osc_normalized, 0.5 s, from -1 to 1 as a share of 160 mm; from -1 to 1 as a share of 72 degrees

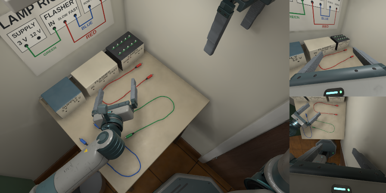R 459 -248 440, 0 0 -100, 0 -100 0, 128. L 666 -9 139, 75 -56 -36, -46 -83 33, 128. Base. Camera 308 139 813, 35 -28 -90, -61 -79 1

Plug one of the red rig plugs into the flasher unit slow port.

[-0.001, -0.004, 0.000, 0.000, 0.000, 0.000, -1.00, 0.002, -0.002, 0.000, 0.000, 0.000, 0.000, -1.00, 0.018, 0.022, -0.012]
